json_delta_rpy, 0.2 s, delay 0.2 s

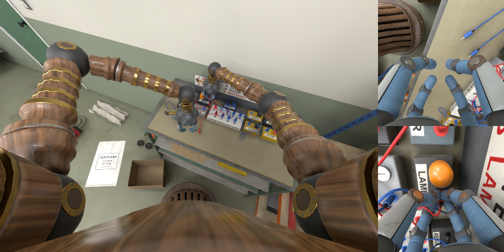R 852 -162 90, 11 -1 -99, 37 -93 5, 6, tips 0 -10 178, 10 1 178, 1 15 180, -15 -3 180. L 517 9 190, -1 -1 -100, 70 71 -1, 34, tips 0 27 179, 26 0 179, 0 -27 179, -26 0 179. Base. Head 0 60. Camera 103 0 920, 50 0 -87, 0 -100 0

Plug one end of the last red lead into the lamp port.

{"right": {"position": {"x": -1.0, "y": 1.2, "z": 15.4}, "grip": 0.00}, "left": {"position": {"x": 0.9, "y": -0.3, "z": -0.4}}}
